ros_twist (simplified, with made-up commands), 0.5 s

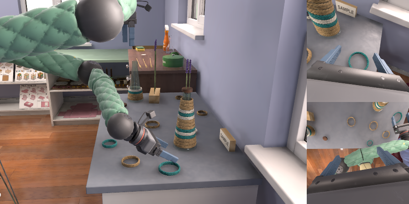R 740 -5 414, 0 0 -100, 0 -100 0, 110. L 799 -348 66, 82 -2 -57, -3 -100 -1, 97. Base. Camera 462 -1205 574, 29 90 -33, 95 -31 0

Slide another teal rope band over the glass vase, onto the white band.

right_twist: {linear: {x: 0.000, y: 0.001, z: 0.000}, angular: {x: 0.00, y: 0.00, z: 0.00}}
right_gripper: {position: 0.110}
left_twist: {linear: {x: 0.000, y: -0.029, z: -0.006}, angular: {x: 0.00, y: -0.01, z: -0.07}}
left_gripper: {position: 0.097}
cmd_vel: {linear: {x: 0.000, y: 0.000}, angular: {z: 0.000}}
